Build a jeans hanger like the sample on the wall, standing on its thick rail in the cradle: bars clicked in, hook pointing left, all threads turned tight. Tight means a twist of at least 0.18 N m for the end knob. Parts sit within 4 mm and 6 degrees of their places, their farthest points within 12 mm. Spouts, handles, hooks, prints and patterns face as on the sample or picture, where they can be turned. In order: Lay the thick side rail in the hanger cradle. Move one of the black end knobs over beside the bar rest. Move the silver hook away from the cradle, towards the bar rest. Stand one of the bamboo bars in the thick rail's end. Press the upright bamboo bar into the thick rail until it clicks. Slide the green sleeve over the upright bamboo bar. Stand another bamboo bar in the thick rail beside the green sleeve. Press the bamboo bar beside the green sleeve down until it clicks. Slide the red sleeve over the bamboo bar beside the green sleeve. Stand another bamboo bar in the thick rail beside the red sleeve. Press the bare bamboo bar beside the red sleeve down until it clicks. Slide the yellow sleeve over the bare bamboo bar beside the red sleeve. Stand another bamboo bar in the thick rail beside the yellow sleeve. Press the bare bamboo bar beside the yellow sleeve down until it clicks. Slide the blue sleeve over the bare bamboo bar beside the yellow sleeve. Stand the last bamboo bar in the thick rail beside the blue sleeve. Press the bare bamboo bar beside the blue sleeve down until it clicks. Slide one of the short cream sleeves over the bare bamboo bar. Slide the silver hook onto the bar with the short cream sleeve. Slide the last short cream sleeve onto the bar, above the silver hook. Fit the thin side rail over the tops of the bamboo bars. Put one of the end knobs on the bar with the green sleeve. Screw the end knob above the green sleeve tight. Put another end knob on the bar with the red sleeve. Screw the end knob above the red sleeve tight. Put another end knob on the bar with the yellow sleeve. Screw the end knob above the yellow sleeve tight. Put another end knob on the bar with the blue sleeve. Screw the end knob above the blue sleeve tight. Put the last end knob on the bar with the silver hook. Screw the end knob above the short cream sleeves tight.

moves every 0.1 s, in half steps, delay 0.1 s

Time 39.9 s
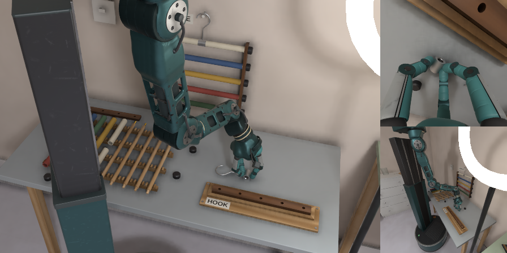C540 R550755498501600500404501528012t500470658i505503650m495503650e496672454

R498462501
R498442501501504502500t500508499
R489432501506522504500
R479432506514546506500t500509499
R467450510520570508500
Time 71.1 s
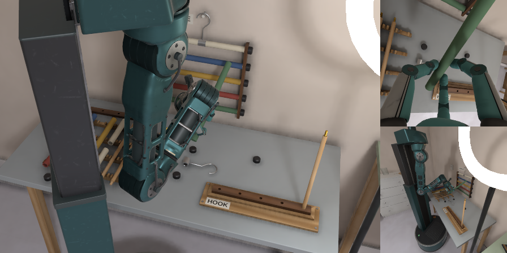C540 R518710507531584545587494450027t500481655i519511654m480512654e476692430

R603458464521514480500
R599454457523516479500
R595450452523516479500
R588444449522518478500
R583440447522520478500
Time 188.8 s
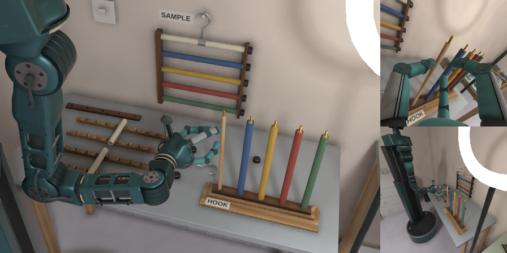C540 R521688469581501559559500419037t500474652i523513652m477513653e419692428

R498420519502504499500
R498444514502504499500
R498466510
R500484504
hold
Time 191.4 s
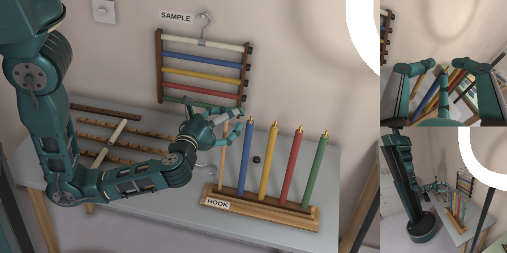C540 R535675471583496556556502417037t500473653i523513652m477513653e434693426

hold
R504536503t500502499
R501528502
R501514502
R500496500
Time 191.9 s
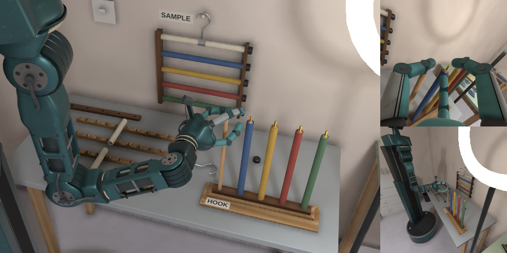C540 R535675471583497556556502417037t500474652i523513652m477513653e434693426

R496476500
R479460499
R462454496
R458468496t500499500
R468486498
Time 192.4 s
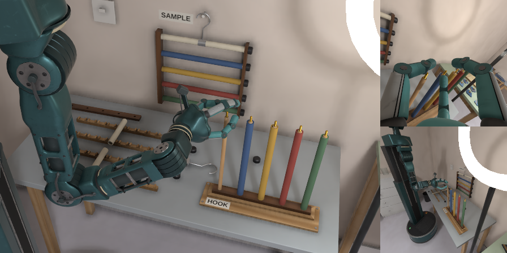C540 R530668470583500556556500417036t500474652i523513652m477513653e432694426

R485496501
hold
hold
hold
R487502497m501499500
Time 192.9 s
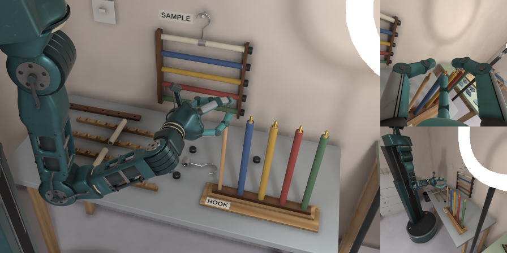C540 R527667470583500556556500417037t500474652i523513652m477513653e429693426

R474504497496498502500t500503499i495497498m505497498
R459516503490494507500t500501500i499500500m501500500
R447530511483490515500
R441542521477486521500t500499501
R440548528473482522500
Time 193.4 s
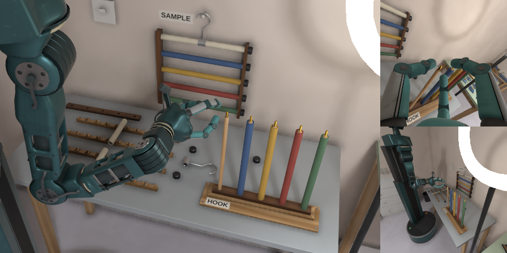C540 R518671471580510560560497420034t500475652i522513652m479512652e423693427

R443552533471482523500
R445556534472482525500
R445556534472482525500
R445556534471482523500
R444556535471482523500
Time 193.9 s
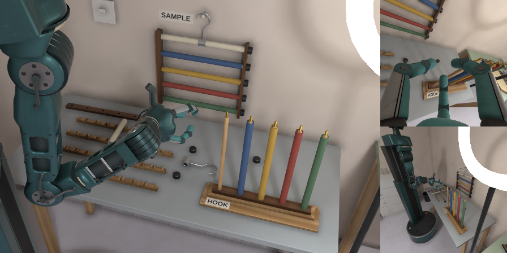C540 R502686480565541565573492432034t500474653i522513652m478512653e420692425

R439556535470482524500
R435556535470484524500
R430554535469484522500
R427554532469484522500
R424552531469486522500
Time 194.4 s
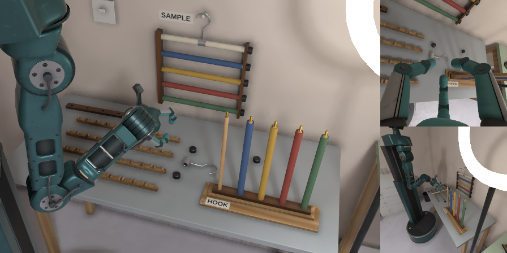C540 R483702489543571556584491447035t500474653i522513652m478512653e423693420

R420552531469486522500
R418552532467486523500
R415552531466486522500
R412554531468488521500
R412556531468488521500
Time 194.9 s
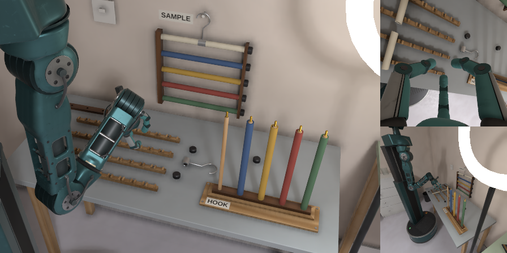C540 R464715496524589537591493458035t500474653i522513652m478512653e429693420

R411558531466488522500
R411560531466488522500
R411564529468488521500
R423564525472490516500
R438558520478492513500
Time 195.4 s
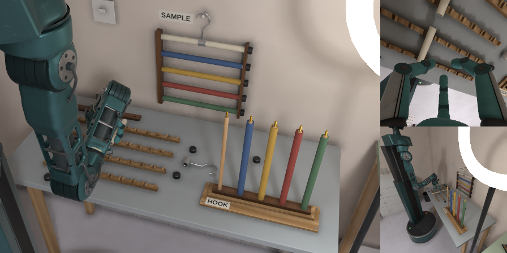C540 R438733503505600508595497470035t500474653i522513652m478512653e436693431

R457544513485494510500
R474530506492496506500
R488514504497498504500
hold
hold
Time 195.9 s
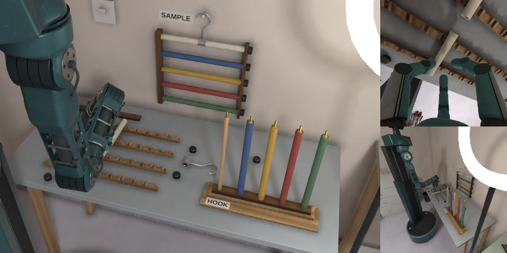C540 R432740504500600500596500473035t500474653i522513652m478512653e436693436

hold
hold
R500506500
R500516500
R499530498
R497540499
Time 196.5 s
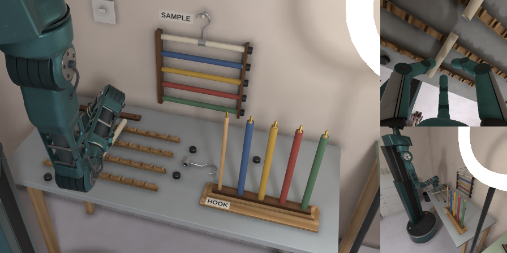C540 R432742504500600500596500473035t500474653i522513652m478512653e436693435

R497542499
R500540500501500502500
R500530500
R500520500
R499510498
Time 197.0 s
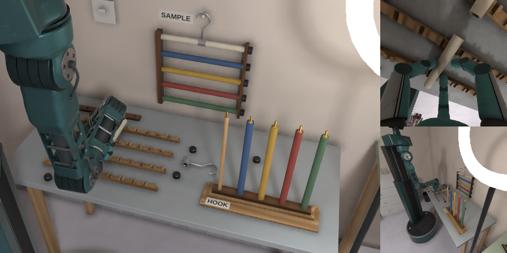C540 R431752504499600500596501473035t500474653i522513652m478512653e436693434

hold
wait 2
Rt500504502i496498501m504498501
hold
Rt500505501i496498500m505497499
Rt500507500i494497499m506496498
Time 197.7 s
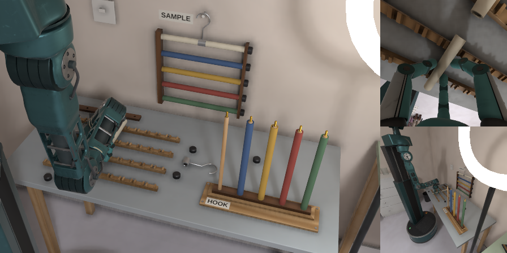C540 R431752504499600500596501473030t500476654i520512653m480511654e436693434

Rt500507499m507496497
Rt500509498i494497498m507496497
Rt500512496i493496498m507496497
Rt500514494i493496497m507496497
Rt500515493i492495496
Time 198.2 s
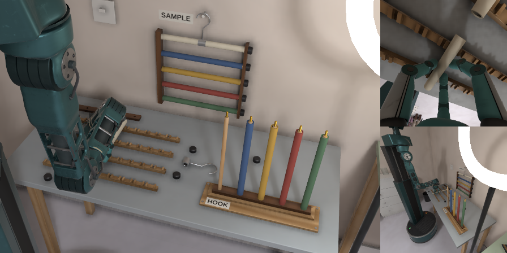C540 R431752504499600500596501473025t500478656i517510653m483510653e436693434

hold
hold
hold
R500488500
R500474500
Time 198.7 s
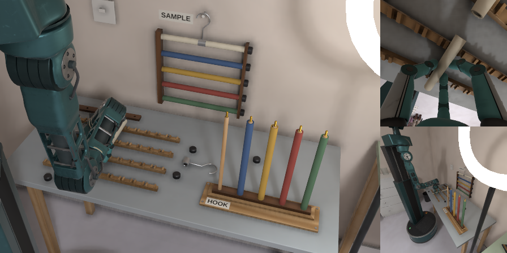C540 R431751504500600500596501473024t500479655i517510653m483510653e436693434

R501456502
R506440499502500499500
R525424496509502496500
R546418490516504492500
R566416485523508488500
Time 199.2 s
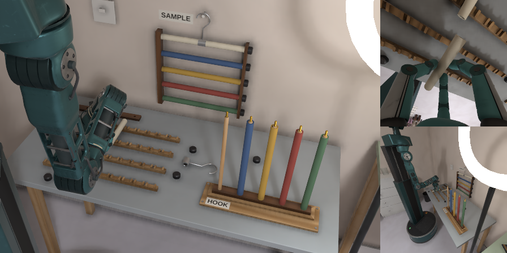C540 R436735504502600507596500471024t500479655i517510653m483510653e436693432

R580420480529508486500
R586426479532508484500
R589430480534508483500
R591432481534510483500
R592432478533510481500
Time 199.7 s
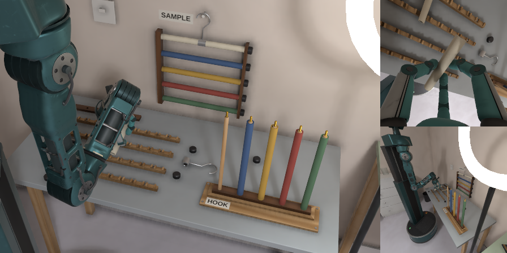C540 R456718500514594531593497465024t500479655i517510653m483510653e434693426

R592432478533510481500
R589434478533512481500
R589434478533512481500
R587434477532512479500
R584434476532512479500
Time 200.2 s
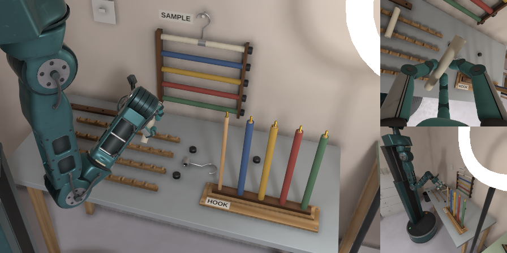C540 R482698494534575557589495454024t500479655i517510653m483510653e433693425

R583432474534512478500
R580430471533514477500
R577430470531514478500
R572430470531514478500
R572428469531514478500
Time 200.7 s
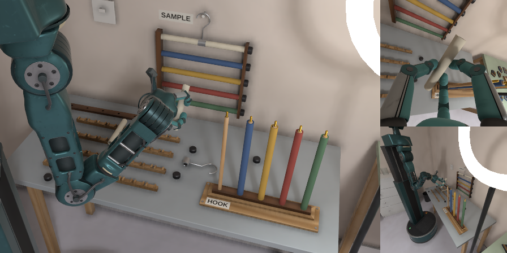C540 R503679488553548570582494443024t500479655i517510653m483510653e438693427

R569428468531516478500
R566430467531516478500
R566438467531516478500
R565444465529516478500
R560460468528514479500
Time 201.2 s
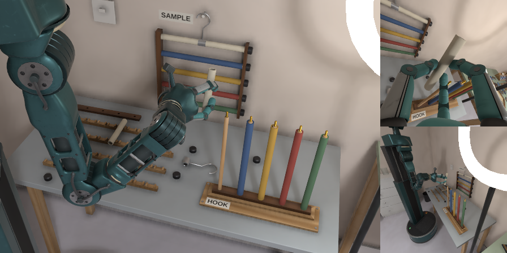C540 R521661479568516571572497431024t500479655i517510653m483510653e443693426

R551478472522512482500
R538494481516510487500
R523502488510508493500
R511504495505504497500
hold
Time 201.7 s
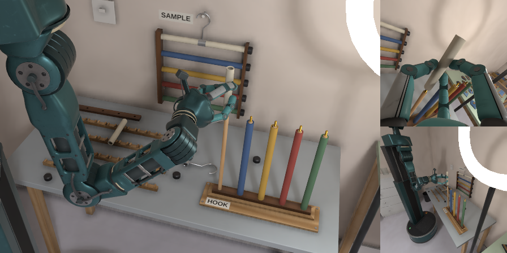C540 R530658475574501567567500426024t500479655i517510653m483510653e443693426

hold
R497502499502500499500
R497504499
R497512499
R500518500
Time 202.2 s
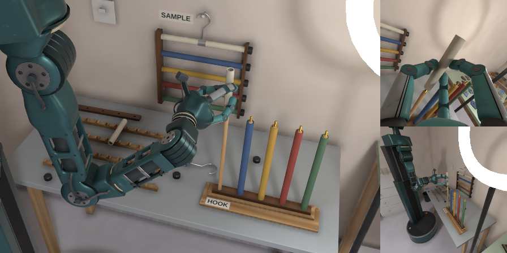C540 R529659474574499567567501426024t500479655i517510653m483510653e441693426

R500524500
R500528500
R500528500
R500522500
R500512500
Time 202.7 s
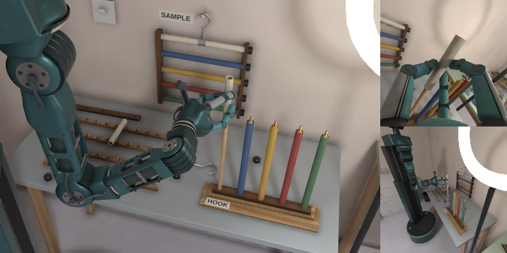C540 R530666474574499567567500426024t500479655i517510653m483510653e438693426

hold
hold
hold
R500510500
R500526500
R500552500
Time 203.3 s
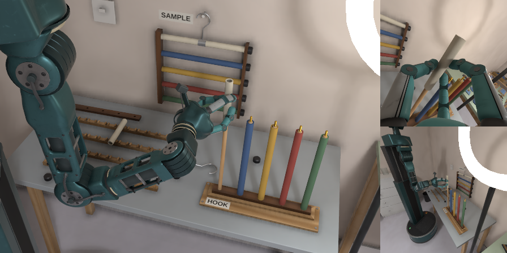C540 R530668474574499567567500426024t500479655i517510653m483510653e438693426

R500574500
R501594502
R501608502
R500614500
R500616500498500501500
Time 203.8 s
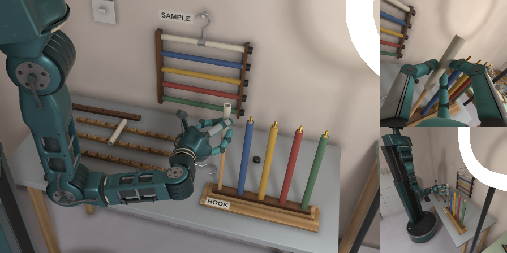C540 R530693475574499567567501426024t500479655i517510653m483510653e433693426

R500614500
R500614500m503498499
R500614500m505497499
R498612501
R498600501i494496497
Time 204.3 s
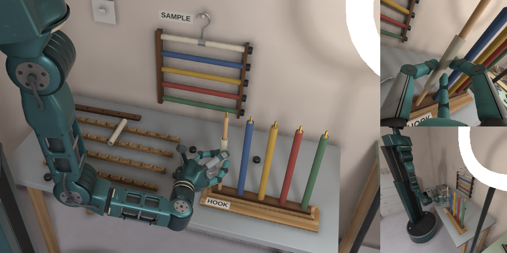C540 R530722475574499567567500426024t500479655i517510653m482510653e440693426

R500586500m507496497
R500562500m508495496
R500538500
R498518501
hold
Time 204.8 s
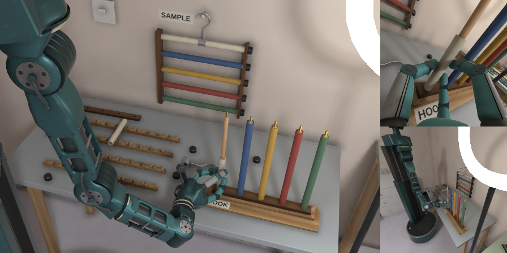C540 R530736475574499567567500426024t500479655i517510653m483510653e450692425

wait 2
Rt500507497i497498498m504498498
Rt500499500i499500500m501500500
Ri501500500m499500500
Rt500499500i501501500m499501500
Rt500499500i502501500m498501500
